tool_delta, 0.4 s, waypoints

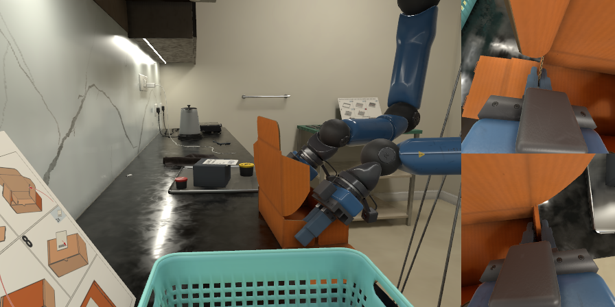R 113 262 809, -69 73 4, -14 -18 97, 16. L 139 279 587, -72 68 -13, -13 5 99, 7. Base. Camera 1167, 0 18 98, 100 1 0

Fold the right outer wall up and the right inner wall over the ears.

R495499509503499504492 L495498504502500502493 B500500500
